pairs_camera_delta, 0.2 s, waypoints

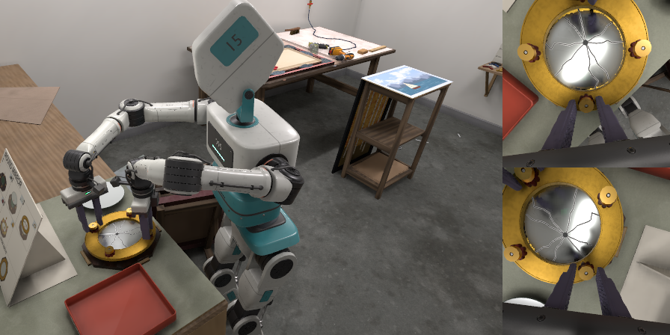R -536 193 1222, -7 82 56, -68 38 -63, 37. L -349 214 1218, -7 82 57, -3 -57 82, 37. Base. Camera 969, 7 -82 -56

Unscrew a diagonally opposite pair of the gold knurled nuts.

R: position x=+0 y=+0 z=+0 rotation rx=-2.0 ry=+23.2 rz=+16.0 | L: position x=+0 y=+0 z=+0 rotation rx=-2.3 ry=+23.4 rz=+16.0 | base forward=+0 left=+0 turn_left=+0.0
